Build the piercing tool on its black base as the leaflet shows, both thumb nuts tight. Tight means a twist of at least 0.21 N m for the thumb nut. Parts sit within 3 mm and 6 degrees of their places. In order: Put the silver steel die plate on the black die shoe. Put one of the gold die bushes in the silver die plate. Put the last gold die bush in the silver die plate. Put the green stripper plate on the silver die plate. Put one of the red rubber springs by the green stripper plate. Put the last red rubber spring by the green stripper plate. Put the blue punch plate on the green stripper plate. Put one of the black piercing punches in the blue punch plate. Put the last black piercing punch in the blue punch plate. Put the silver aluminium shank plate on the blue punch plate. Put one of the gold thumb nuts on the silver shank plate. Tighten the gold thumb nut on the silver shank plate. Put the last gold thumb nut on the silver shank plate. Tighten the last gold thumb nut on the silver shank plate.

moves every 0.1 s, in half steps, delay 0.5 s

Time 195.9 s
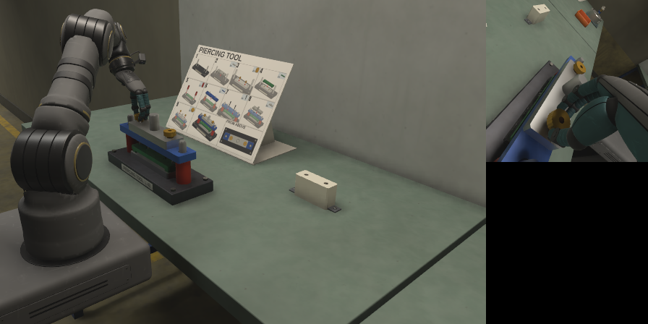C523 R434588528502600500562499421023t512520604i520556605m506556605e427533470

R504498500500434504500t500499500i500502500m500502500e506460464
R503498499501394503500t500498500i500502500m500503500
R501498498502368501500t500498500i500503500m500503500
R501496498500360500500t500496500i500504500m500503500
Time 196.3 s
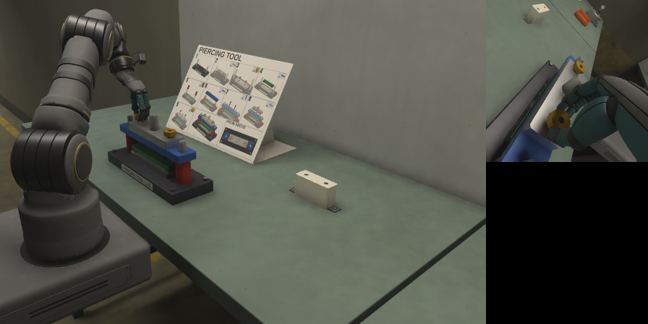C523 R434588528502600500561499421024t512520605i520556605m506556605e427533470

R501498498501358498500t500498500m500503500
R501498498501358498500t500499500
R500498496500358500500t501501500
R500498496500358500500
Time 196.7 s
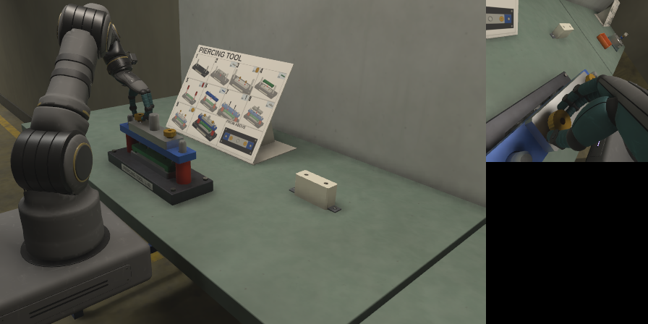C523 R434588528499600500585500448029t512517605i520558605m506559605e428528466

R500498496500360500500
R501500498502368501500
R503498499502386501500
R504496500502400501500
